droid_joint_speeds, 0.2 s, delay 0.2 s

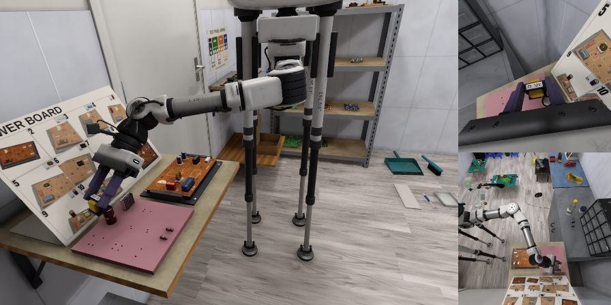R joints -4 95 97 86 133 61 -73, 850 -429 93, 71 -31 -63, -41 -91 0, 41. Torso joints 635. Base. Camera 1258 -48 437, -87 -16 -47, -15 99 -6

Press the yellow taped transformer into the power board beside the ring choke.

[-0.44, 0.03, 0.00, 0.58, -0.11, -0.46, 0.42, 0.71, 0.002, 0.000, 0.000, 0.00]
